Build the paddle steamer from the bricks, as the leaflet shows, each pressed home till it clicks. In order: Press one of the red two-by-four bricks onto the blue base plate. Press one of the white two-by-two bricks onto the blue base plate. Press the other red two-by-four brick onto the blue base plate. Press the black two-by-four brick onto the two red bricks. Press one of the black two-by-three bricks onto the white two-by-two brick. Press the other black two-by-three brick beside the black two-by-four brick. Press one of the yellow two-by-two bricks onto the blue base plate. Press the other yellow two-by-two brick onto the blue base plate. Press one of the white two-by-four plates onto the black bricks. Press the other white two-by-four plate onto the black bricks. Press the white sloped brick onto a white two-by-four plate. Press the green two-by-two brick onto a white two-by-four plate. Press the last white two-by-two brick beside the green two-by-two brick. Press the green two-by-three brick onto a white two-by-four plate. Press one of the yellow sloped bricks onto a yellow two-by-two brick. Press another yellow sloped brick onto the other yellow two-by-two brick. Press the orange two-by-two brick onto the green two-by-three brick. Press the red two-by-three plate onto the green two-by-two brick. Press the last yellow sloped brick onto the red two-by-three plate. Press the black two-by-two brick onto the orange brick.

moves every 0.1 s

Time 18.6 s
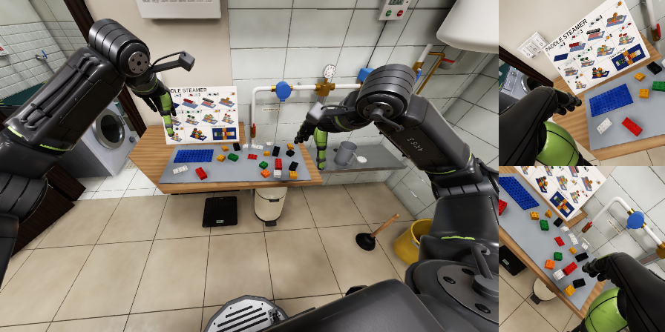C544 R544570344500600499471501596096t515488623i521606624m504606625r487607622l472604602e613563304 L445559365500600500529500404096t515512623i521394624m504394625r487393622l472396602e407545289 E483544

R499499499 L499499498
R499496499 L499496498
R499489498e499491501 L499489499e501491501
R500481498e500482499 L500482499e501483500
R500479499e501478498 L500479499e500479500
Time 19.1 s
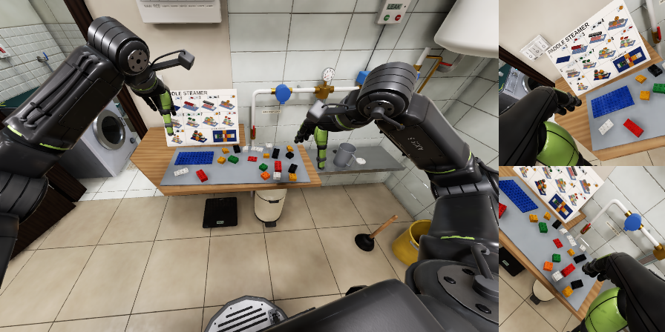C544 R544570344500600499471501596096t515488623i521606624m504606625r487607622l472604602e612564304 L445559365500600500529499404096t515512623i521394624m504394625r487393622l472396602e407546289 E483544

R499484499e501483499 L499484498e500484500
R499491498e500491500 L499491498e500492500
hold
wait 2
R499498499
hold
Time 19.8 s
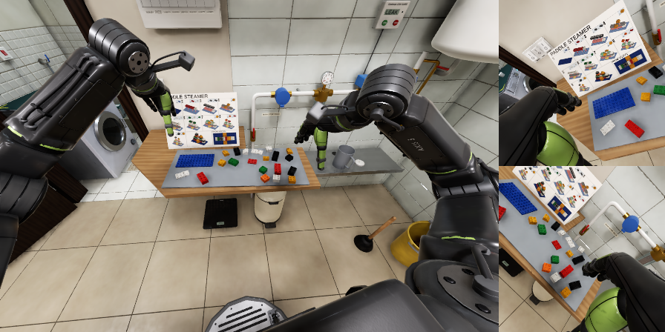C544 R544570344500600499471501596096t515488623i521606624m504606625r487607622l472604602e613562304 L445559365500600499529499404096t515512623i521394624m504394625r487393622l472396602e407545289 E483544

hold
R498499498
R497501497499500502500
R495502497497500503500
R494503496496500503500e500499500
R492504495495500504500e501497499
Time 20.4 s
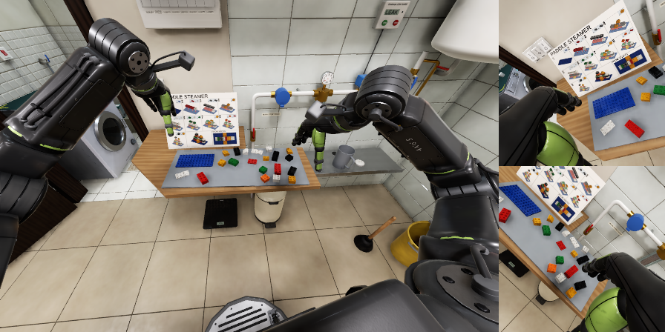C544 R542571343497600495470503595096t515488623i521606624m504606625r487607622l472604602e613563304 L445559365500600499529499404096t515512623i521394624m504394625r487393622l472396602e407545289 E483544

R490505494494500506500e502498498
R489506493492501507500e501500499
R488506492491501508500e502500498
R487507491490501509500e502498497
R486508490489502509500e503500497
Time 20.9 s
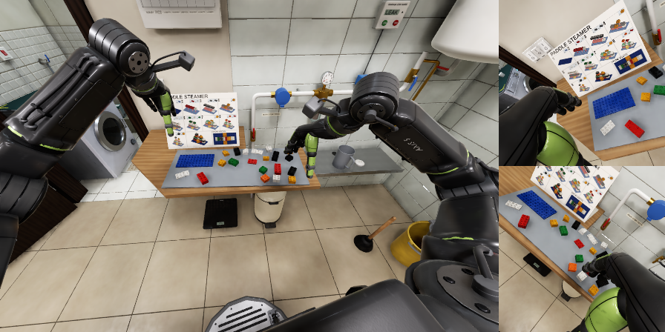C544 R536575339484597480470514594096t515488623i521606624m504606625r487607622l472604602e614562302 L445559365500600499529499404096t515512623i521394624m504394625r487393622l472396602e407545289 E483544

R484507490487503510500e501500499
R483506489485504512500e502500498
R483505488484505513500e502499497
R483504488483507513500e502499497
R483502488481508513500e504498496
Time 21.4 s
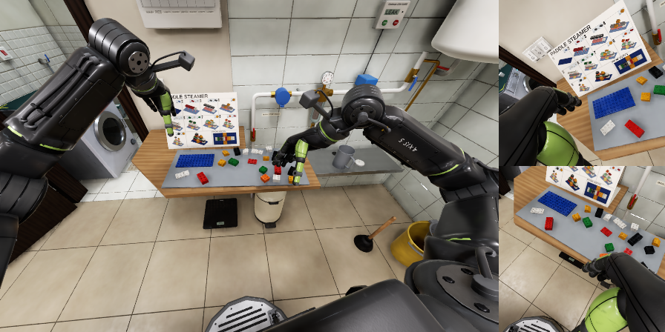C544 R526578332461582457473535590096t515488623i521606624m504606625r487607622l472604602e615561301 L445559365500600499529499404096t515512623i521394624m504394625r487393622l472396602e407545289 E483544

R483501489478510514500e502498497
R482499491476512515500e502499497
R483498494475513516500e504499495
R484496498473515516500e503498496
R486494501471518515500e504498495
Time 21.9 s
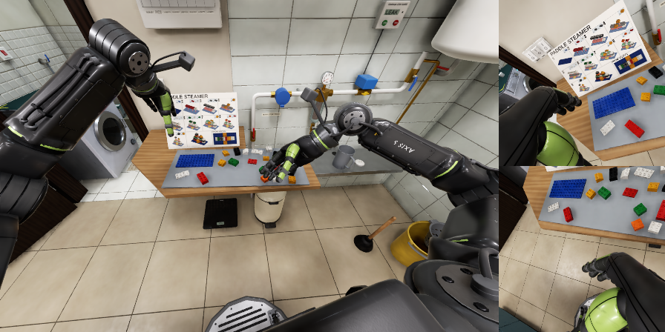C544 R516577328431542441478566572096t515488623i521606624m504606625r487607622l472604602e617560299 L445559365500600499529499404096t515512623i521394624m504394625r487393622l472396602e407545289 E483544

R488493506470520515500e505497494
R491494513468522515500e505497494
R494494520466524516500e504500494
R499496526464527515500e504498494
R504500532462528515500e504497494
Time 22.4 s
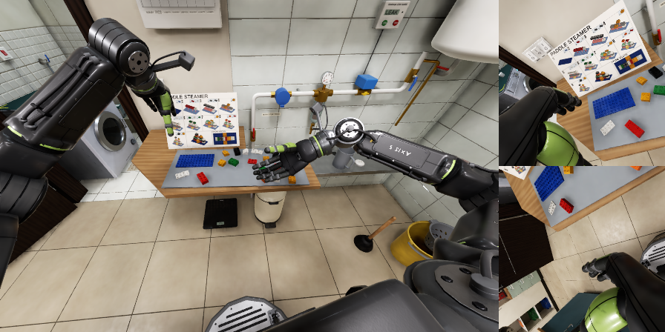C544 R511572337407492463478591535096t515488623i521606624m504606625r487607622l472604602e620559295 L445559365500600499529499404096t515512623i521394624m504394625r487393622l472396602e407545289 E483544

R509503538461530515500e504498494
R515508542460531515500e504499494
R521513543459532516500e504499494
R525516543458533517500e503500495
R528519541457533518500e502501496
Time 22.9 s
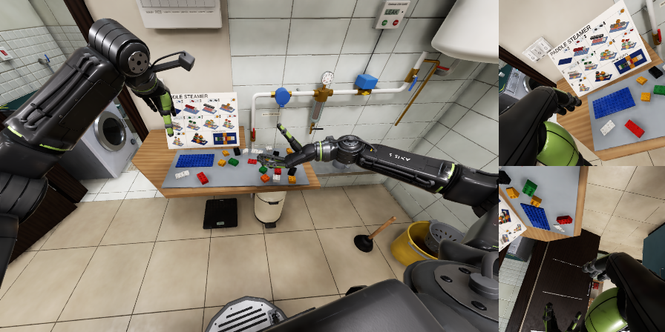C544 R521577365418465546452585478096t515488623i521606624m504606625r487607622l472604602e622558292 L445559365500600499529499404096t515512623i521394624m504394625r487393622l472396602e407545289 E483544

R528521536457531521500e501502498
R526521531457530523500
R520520524456529526500
R512518517455527529500
R503515510454524533500
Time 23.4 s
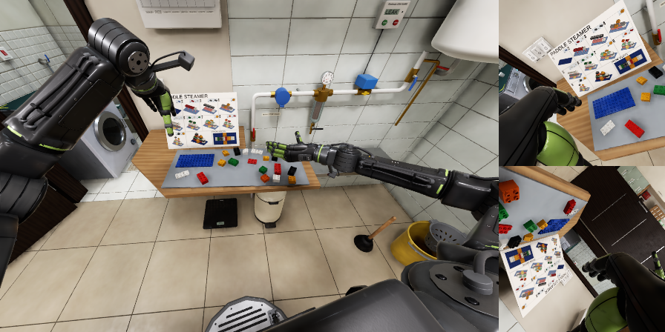C544 R535590383469503595408525469096t515488623i521606624m504606625r487607622l472604602e622560292 L445559365500600499529499404096t515512623i521394624m504394625r487393622l472396602e407545289 E483544

R494510503454521536500
R485506496453519538500
R477501490452517540500
R470497484451514542500
R467493479449512543500
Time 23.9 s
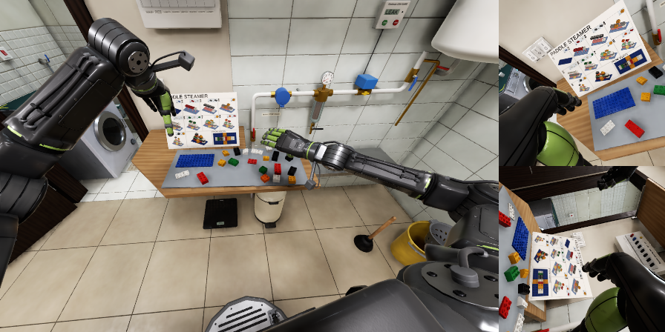C544 R527596380473566570417447517096t515488623i521606624m504606625r487607622l472604602e618567295 L445559365500600499529499404096t515512623i521394624m504394625r487393622l472396602e407545289 E483544

R466490475448511541500e490519505
R465486470446509540500e490522503
R466482466443507539500e490520503
R469476463442505538500e490519502
R472470461441502535500e489522500
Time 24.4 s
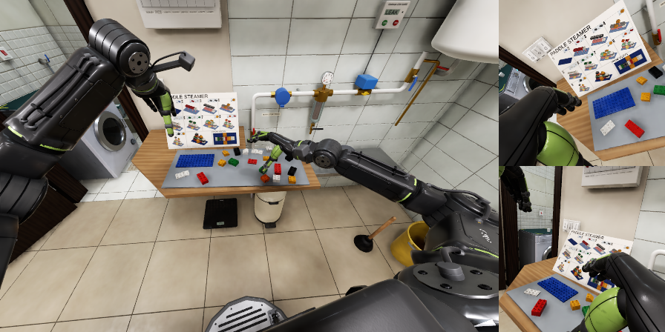C544 R507588361424566500466461586096t515488623i521606624m504606625r487607622l472604602e613577297 L445559365500600499529499404096t515512623i521394624m504394625r487393622l472396602e407545289 E483544

R475464459441498532500e485525501
R479454458444493528500e481528502
R487447461455487521500e474531506
R497447469477484512500e467530510
R505454479500484505500e461527515
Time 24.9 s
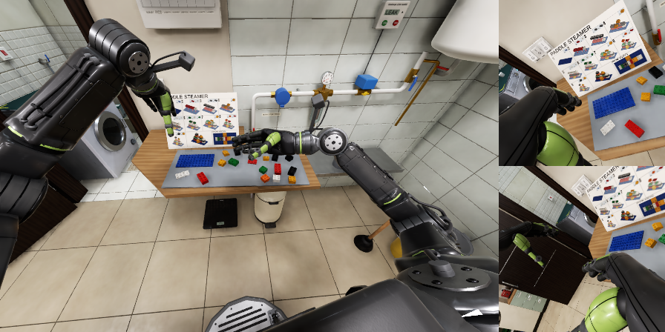C544 R499562340412508453456525586096t515488623i521606624m504606625r487607622l472604602e602592299 L445559365500600499529499404096t515512623i521394624m504394625r487393622l472396602e407545289 E483544

R511463489518487500500e456521519
R514472498529489496500e452515523
R517478504534492494500e449508525
R519483508535494494500e447503524
R523485512536496495500e445498523
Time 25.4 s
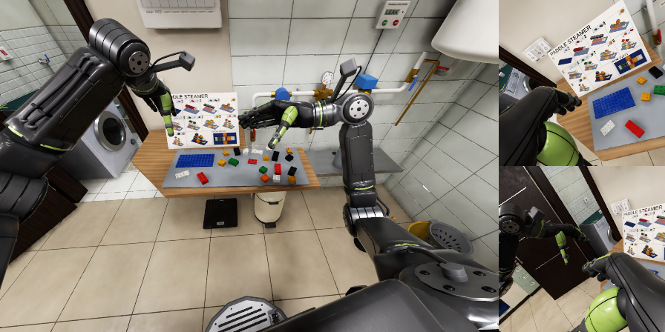C544 R507549338422534447442492581096t515488623i521606624m504606625r487607622l472604602e577599310 L445559365500600499529499404096t515512623i521394624m504394625r487393622l472396602e407545289 E483544

R527484516535499497500e444491523
R532482521532504499500e447485521
R536480525527510503500e456482517
R541479527522516507500e466481514
R546480528517521509500e473481512
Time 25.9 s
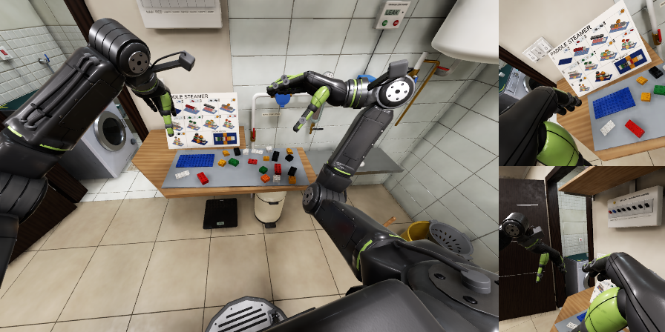C544 R526540353418555485451446569096t515488623i521606624m504606625r487607622l472604602e552592319 L445559365500600500529499404096t515512623i521394624m504394625r487393622l472396602e408545289 E483544

R551483528513524511500e478481510
R554489527510526512500e481482508
R555497525506526512500e482482507
R552507522502525512500e482482506
R548516518499523511500e482482505
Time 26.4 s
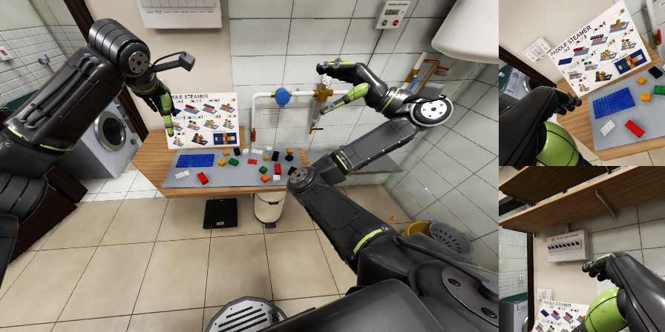C544 R554537369411535531497430571096t515488623i521606624m504606625r487607622l472604602e541582324 L445559365500600500529499404096t515512623i521394624m504394625r487393622l472396602e407545289 E483544

R542524515497521510500e483482504
R536531513494518509500e484482504
R527539510491515509500e484482503
R518544508489512508500e483482502
R507548505488509508500e482483500
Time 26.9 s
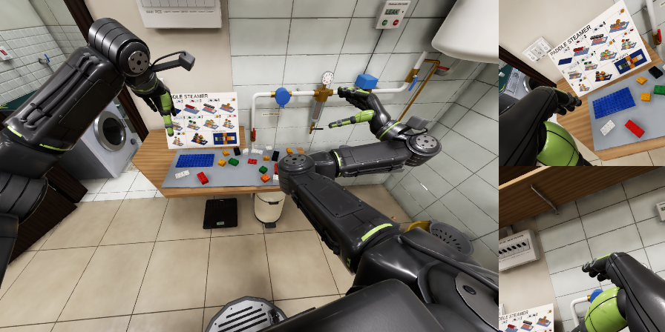C544 R570553376418525552529440574096t515488623i521606624m504606625r487607622l472604602e532572325 L445559365500600499529499404096t515512623i521394624m504394625r487393622l472396602e407545289 E483544

R497550502487506507500e483483499
R488552500485503506500e483482499
R479552498485500504500e484480499
R471550496485497500500e486478499
R468544494487494494500e488478499
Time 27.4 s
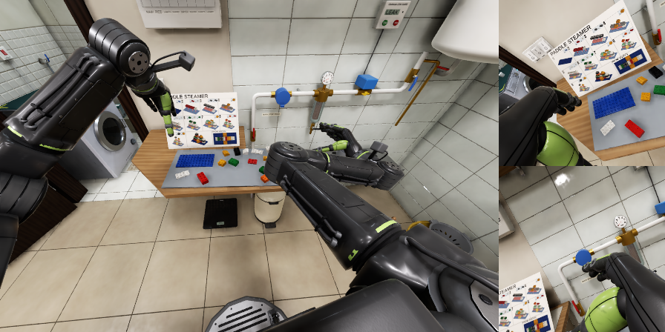C544 R563584377418530549539467586096t515488623i521606624m504606625r487607622l472604602e523562325 L445559365500600499529499404096t515512623i521394624m504394625r487393622l472396602e407545289 E483544

R470535493489490489500e493480500
R477526492492488485500e497481501
R485519492496487481500e501482502
R491514492498487479500e502482502
R497509492500486479500e504482503
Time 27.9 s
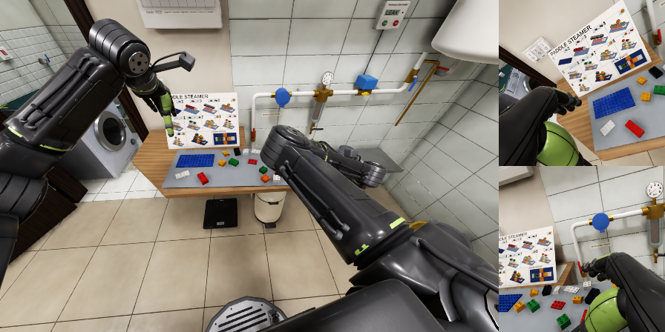C544 R552600372423558527511471595096t515488623i521606624m504606625r487607622l472604602e522552326 L445559365500600499529499404096t515512623i521394624m504394625r487393622l472396602e407545289 E483544

R501506492501486479500e506484503 Le502501501
R505505491501485479500e505486502
R507502490502485480500e506485502
R510501490503485481500e507485502
R511501490503485482500e508489502
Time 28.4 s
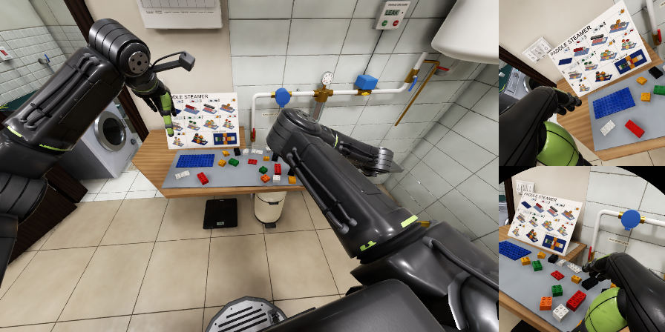C544 R555604368442581512478470593096t515488623i521606624m504606625r487607622l472604602e526543327 L445559365500600500529499404096t515512623i521394624m504394625r487393622l472396602e407545289 E483544

R512500490502485483500e505489501
R513498490502486484500e506489501
R513498489502486486500e507489501
R513497489502487487500e507491501
R513496489502487488500e504491500
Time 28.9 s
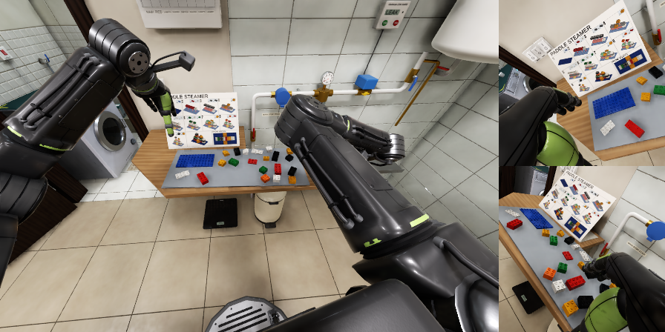C544 R562604362466594503446478581096t515488623i521606624m504606625r487607622l472604602e529537327 L445559365500600499529499404096t515512623i521394624m504394625r487393622l472396602e407545289 E483544

R513497489502487488500e505491500
R513497490502488490500e505491500
R512496491501489491500e505492500
R511496491501489492500e504493500
R510495491501490493500e503495500
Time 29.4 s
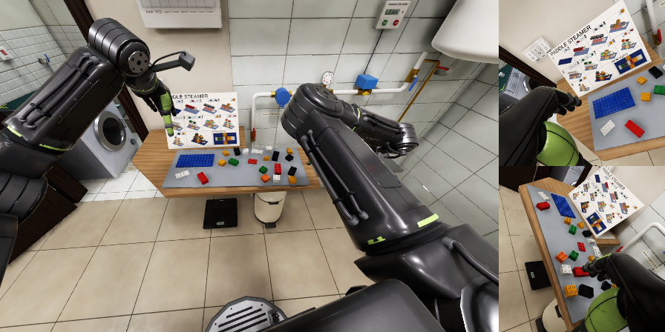C544 R571603357486599500424489564096t515488623i521606624m504606625r487607622l472604602e532533327 L445559365500600499529499404096t515512623i521394624m504394625r487393622l472396602e407545289 E483544

R509496492500491493500e504496500
R508496493500492494500e502494499
R507496493501493495500e504496500
R506496494501494496500e502497500
R505497495500495497500e502498500
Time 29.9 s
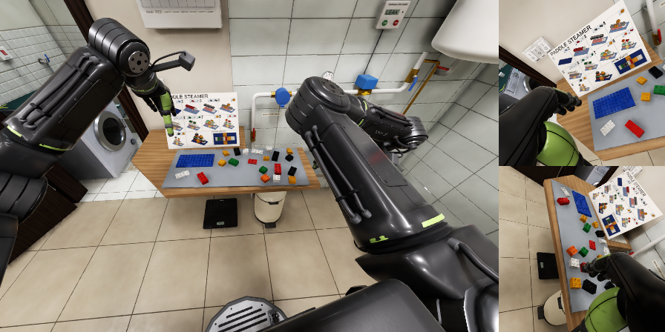C544 R576602354497600500415497552096t515488623i521606624m504606625r487607622l472604602e533530327 L445559365500600499529499404096t515512623i521394624m504394625r487393622l472396602e407545289 E483544

R504498495500496497500e502498500
R503498496500496498500
R502497497
R501498498500499499500
hold
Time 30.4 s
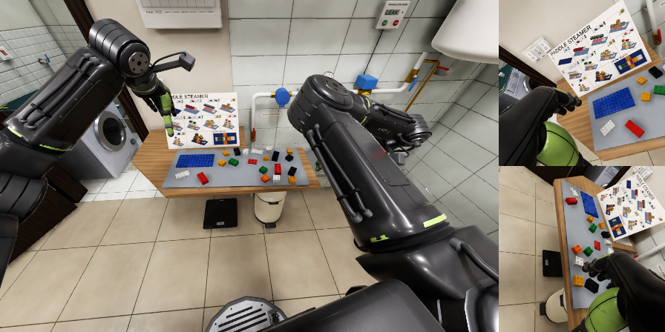C544 R578601353500600500412500548096t515488623i521606624m504606625r487607622l472604602e534529327 L445559365500600499529499404096t515512623i521394624m504394625r487393622l472396602e407545289 E483544

R499499499
hold
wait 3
R499498498
R499497497
hold
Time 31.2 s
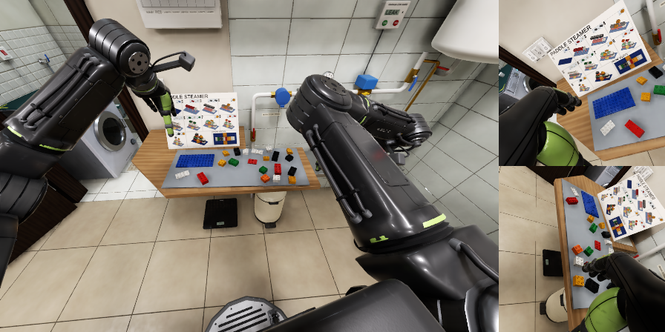C544 R577601352500600500412500548096t515488623i521606624m504606625r487607622l472604602e534529327 L445559365500600499529499404096t515512623i521394624m504394625r487393622l472396602e407545289 E483544

hold
hold
L498505491500503500500
L497511483500506500500
L495515478500509500500
L495517475500510500500
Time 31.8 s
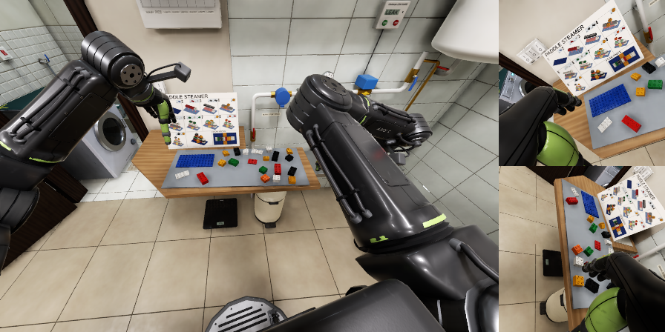C544 R577601352500600500412500548096t515488623i521606624m504606625r487607622l472604602e534529327 L444563359500600500521500402096t515512623i521394624m504394625r487393622l472396602e402550285 E483544

L494520471500511500500
L494522469500512500500
L494523467500514500500
L494524466500514500500
L494526464500514500500
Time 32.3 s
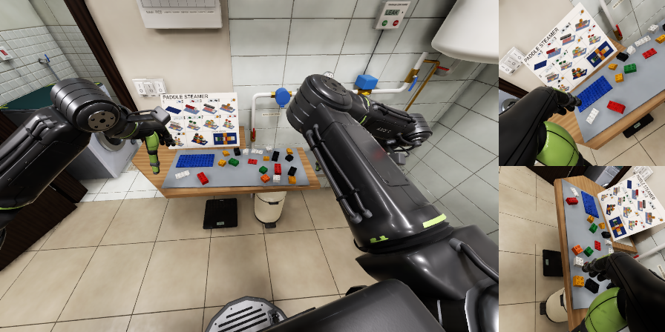C544 R577601352500600500412500548096t515488623i521606624m504606625r487607622l472604602e534529327 L441576343500600500497500400096t515512623i521394624m504394625r487393622l472396602e389561272 E483544

L494527464500515500500
L494526464499515500500
L494525465499514500500
L495524466500513500500
L495523468500513500500
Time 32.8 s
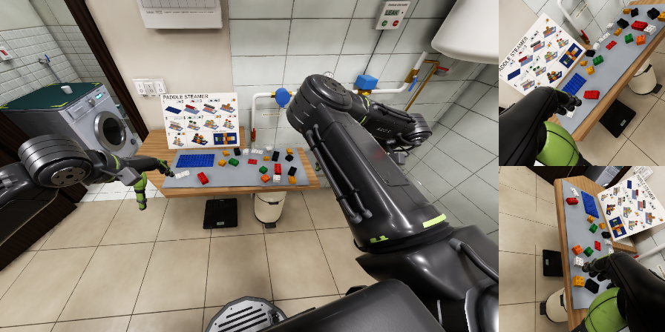C544 R577601352500600500412500548096t515488623i521606624m504606625r487607622l472604602e534529327 L438590324500600501471500404096t515512623i521394624m504394625r487393622l472396602e379569252 E483544

L495521471499512500500
L496519474499511500500
L497516478500509500500
L497513482500507500500
L498507489500504500500
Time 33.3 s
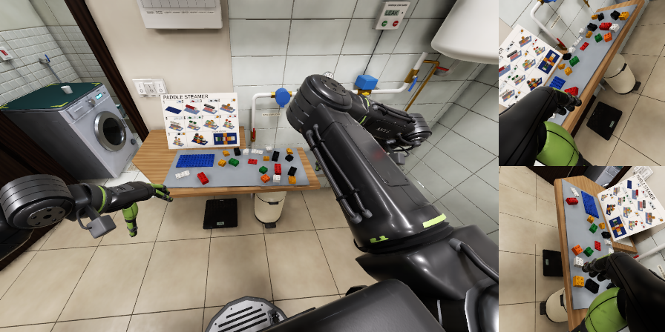C543 R577601353500600500412500548096t515488623i521606624m504606625r487607622l472604602e534529328 L436600311500600500454500411096t515512623i521394624m504394625r487393622l472396602e374570236 E483544

hold
hold
hold
hold
hold
L501498498
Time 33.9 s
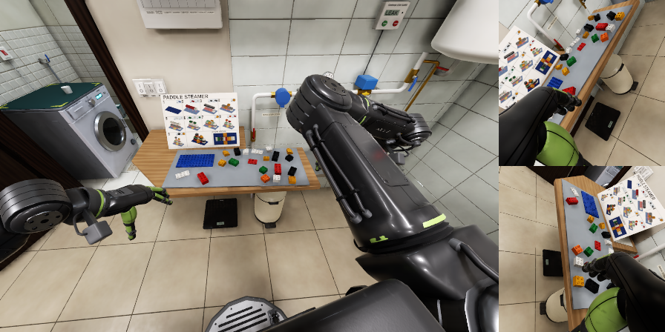C543 R577601353500600500412500548096t515488623i521606624m504606625r487607622l472604602e534529328 L436601310500600500453500412096t515512623i521394624m504394625r487393622l472396602e374570235 E483544

hold
hold
hold
B502501499
B507503497
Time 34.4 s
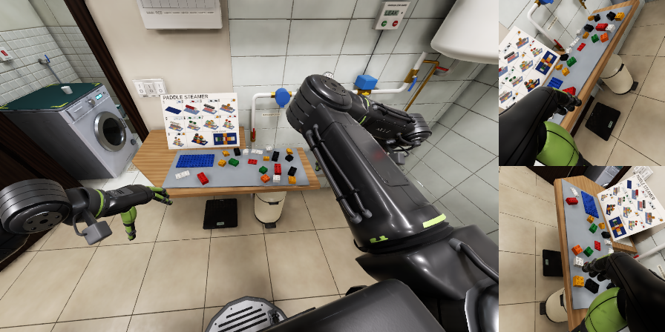C543 R577601353500600500412500548096t515488623i521606624m504606625r487607622l472604602e534529328 L436600310500600500453500412096t515512623i521394624m504394625r487393622l472396602e373570235 E483544

B515506493
B524509489
B532512486
B538514484
B544516481
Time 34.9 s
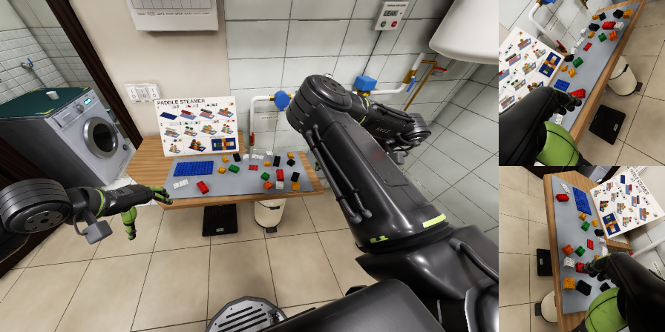C543 R577601353500600500412500548096t515488623i521606624m504606625r487607622l472604602e535529326 L436601311500600500453500412096t515512623i521394624m504394625r487393622l472396602e375570233 E483544

B549518478
B553520476
B555521475
B557521475
B558521475
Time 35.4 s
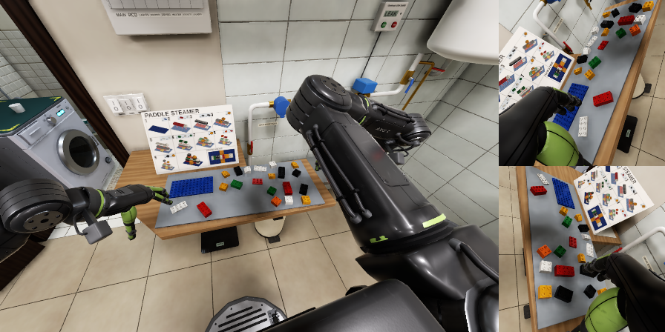C543 R577601353500600500412500548096t515488623i521606624m504606625r487607622l472604602e535529325 L436601310500600500453500412096t515512623i521394624m504394625r487393622l472396602e376570232 E483544

B557521475
B556521475
B553519477
B548518479
B542516481
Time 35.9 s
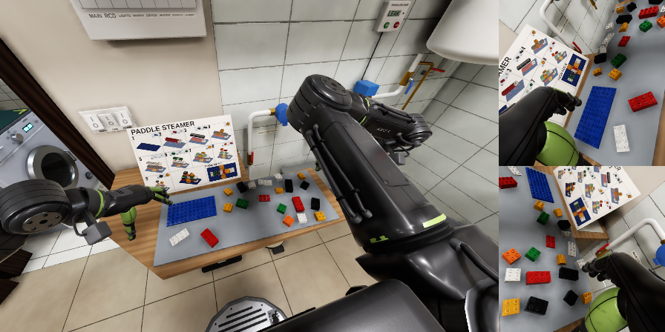C544 R578601352500600500412500548096t515488623i521606624m504606625r487607622l472604602e535529325 L436601310500600500452500412096t515512623i521394624m504394625r487393622l472396602e376570231 E483544

R502499498 B536514483
B529511487
L502498498500500500500 B522508491
B514505494
B506503497
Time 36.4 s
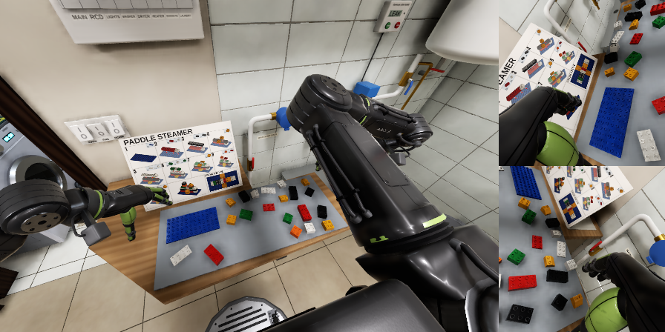C544 R578601352500600500412500548096t515488623i521606624m504606625r487607622l472604602e535529326 L436601309500600500452500412096t515512623i521394624m504394625r487393622l472396602e374569233 E483544

hold
hold
hold
hold
hold
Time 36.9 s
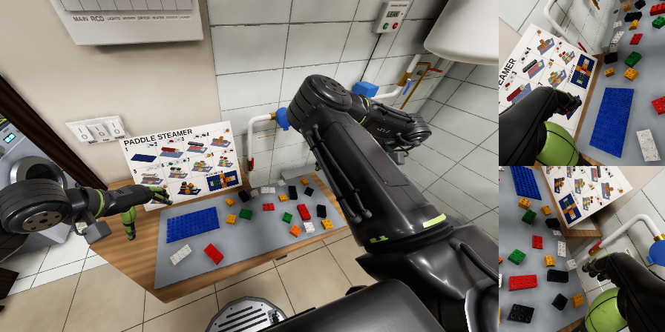C543 R577601353500600500412500548096t515488623i521606624m504606625r487607622l472604602e534529328 L436600310500600500453500412096t515512623i521394624m504394625r487393622l472396602e373570235 E483544

hold
L501499499
hold
hold
E501501
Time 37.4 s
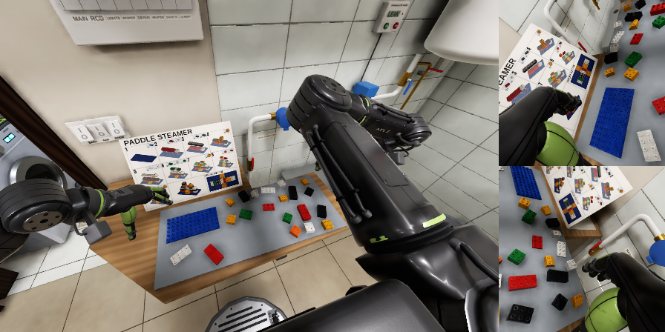C543 R577601353500600500412500548096t515488623i521606624m504606625r487607622l472604602e534529328 L436600310500600500452500412096t515512623i521394624m504394625r487393622l472396602e373570235 E483544

E516509
E540523
E561536
E564538
E546527
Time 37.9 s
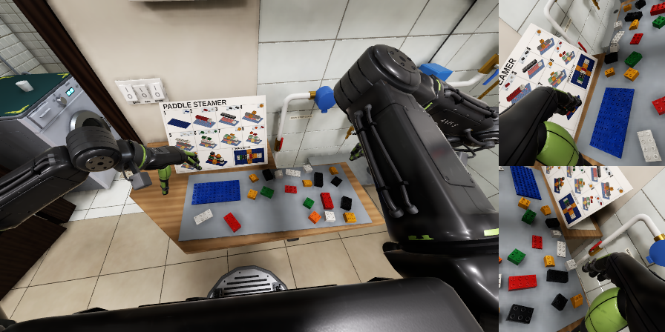C550 R600599337500600500423500564096t515488623i521606624m504606625r487607622l472604602e552527321 L453599324500600500436500423096t515512623i521394624m504394625r487393622l472396602e377568263 E495551

hold
hold
hold
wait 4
Lr500502500
Li501500500m501500500r500520501l501508504
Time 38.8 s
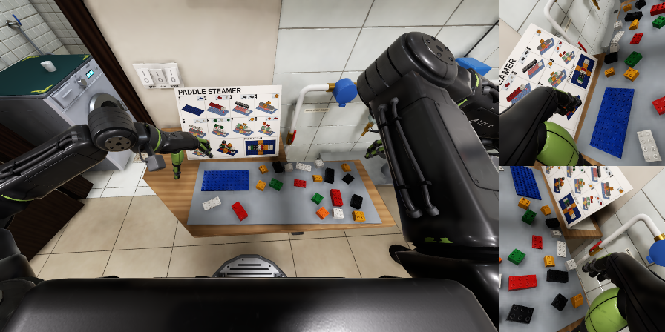C553 R608598329500600500429500571096t515488623i521606624m504606625r487607622l472604602e560527318 L461598329500600500429500429096t515512623i521394624m504394625r487395622l472396602e379567275 E500554

Li502500500r501551487l503537506
Li502500500m502500500r502562458l507561486
Lr502542447l506553460
Lr502515462l505527456
Lr501501486l501504474
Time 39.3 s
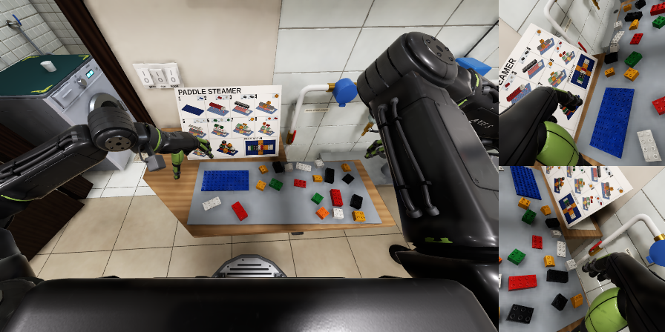C553 R608598329500600500429500571096t515488623i521606624m504606625r487607622l472604602e560527318 L461598329500600500429500429096t515512623i523394624m506394625r490460572l479462572e379567275 E500554

Ll500500491
Lr500500498
Rr500499500 Ll500500498
Ri501500500m501500500r500480501l501492504 Lr500500498l500500498
Ri502500500m502500500r501448487l503463506 Lr500500498
Ri502500500r502437457l507439486 Ll500500498
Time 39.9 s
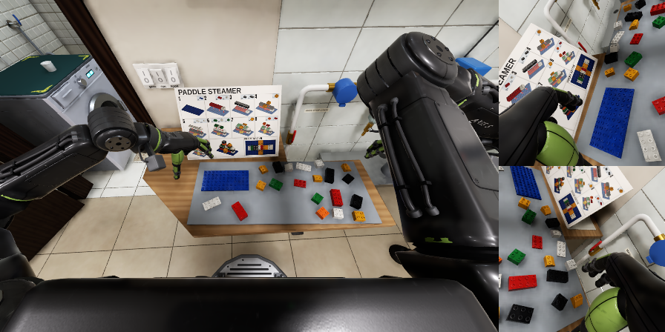C553 R608598329500600500429500571096t515488623i522605624m505606625r488582621l473591608e560527318 L461598329500600500429500429096t515512623i523394624m506394625r490460567l479462561e379567275 E500554

Rr502458447l506447460
Rr502486461l505473456 Ll500499499
Rr501499487l501496474
Rr500500498l500500491
R500499499t500505501i501492501m500494500r500500497l500501495 L499498499t500495501i500507501m500506500
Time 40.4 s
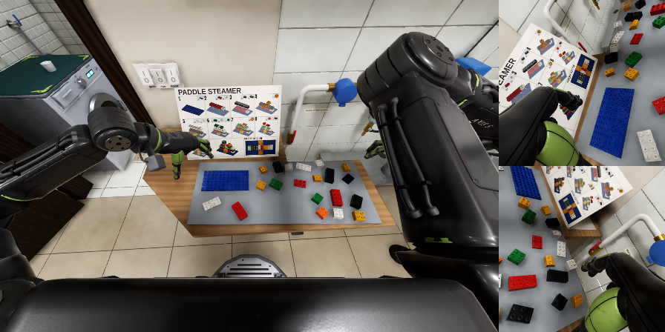C553 R608598329500600500429500571096t515488623i523606624m506606625r490539569l479539564e560527318 L461598329500600500429500429096t515512623i523394624m506394625r490460566l478461560e379567275 E500554

R497495498500499500500t500512501i501485501m500488500e498496499 L494495500500501500500t500488501i500515501m500512500
R493493497500498500500t500513501i500486501m500488500e496488497 L487494502500502500500t500487501i501514501m500512500
R484496495500495500500t500513500i500489500m500488500l500500499e492483495 L474502504500504500500t500487500i501511500m500512500
R477501492500492500500t500512500i500489500m500488500e488484495 L464514505500506500500t500488500i500511500m500512500
R473507491500489500500t500513500i500489500m500488500e488486495 L465529505500508500500t500487500i500511500m500512500
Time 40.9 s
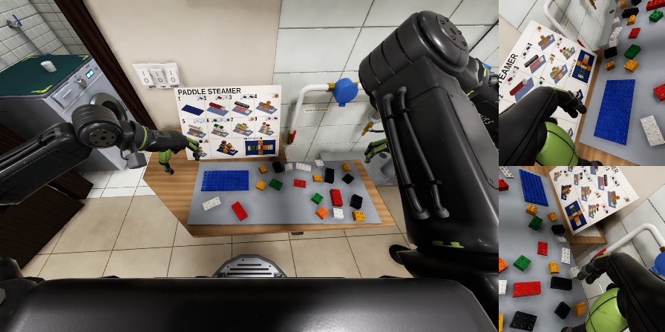C553 R602597327500600500424500565067t515506624i524586626m506589625r490540566l479539560e556521316 L451600331500600500425500433067t515494624i524414626m506411625r490460566l478461560e375563267 E500554

R474513492500487500500t500513500i500489500m500488500e494485494 L472540504500509500500t500487500i500511500m500512500
R477519493500486500500i500495500m501494500e500487495 L483545503500508500500t500497500i500501500m500501500
R481523494500486500500t500503500i500496500m501495500e506490496 L492542502501507501500t501487499i499506499m500506499r500499498l501500498
R486526495500486500500t500502500m500496500e511495498 L498531500501505501500t500497500i500503500m500505500r500499500l501500500
R489527496500485501500t500505499i500495499m500496499r500501499l500500499e516498499 L500520499m500505500
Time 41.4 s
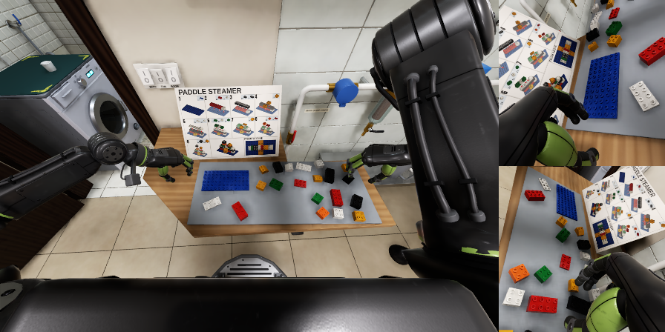C553 R591607324500600500411500547044t515517624i524576626m507577625r490540566l479539560e557515314 L442620333500600500417500444043t516480624i523424625m506422625r490460565l479461559e375567262 E500554

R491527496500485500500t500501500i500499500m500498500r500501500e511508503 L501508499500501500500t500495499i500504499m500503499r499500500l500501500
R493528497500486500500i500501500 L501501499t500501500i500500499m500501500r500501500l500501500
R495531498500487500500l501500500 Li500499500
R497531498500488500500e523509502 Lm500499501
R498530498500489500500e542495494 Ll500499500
